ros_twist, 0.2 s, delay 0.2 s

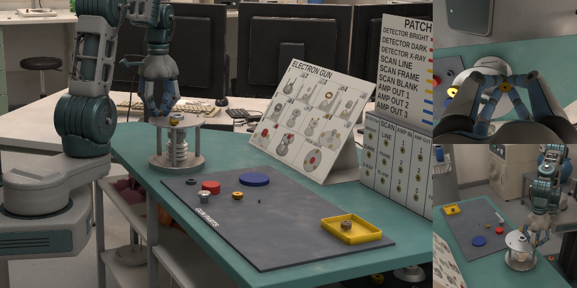R 364 433 156, 0 0 -100, 58 81 0, 21, tips 0 -19 157, 20 0 158, 0 21 158, -20 0 157. Base. Camera 216 -1446 625, 16 94 -29, 99 -16 2

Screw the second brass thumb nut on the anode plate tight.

twist: {linear: {x: 0.000, y: 0.002, z: 0.000}, angular: {x: -0.01, y: 0.00, z: -2.08}}
gripper: {position: 0.006}
thumb: {thumb_x: 0.000, thumb_y: 0.000, thumb_z: 0.000}
index: {index_x: 0.000, index_y: 0.000, index_z: 0.000}
middle: {middle_x: 0.000, middle_y: 0.000, middle_z: 0.000}
ring: {ring_x: 0.000, ring_y: 0.000, ring_z: 0.000}
cmd_vel: {linear: {x: 0.000, y: 0.000}, angular: {z: 0.00}}
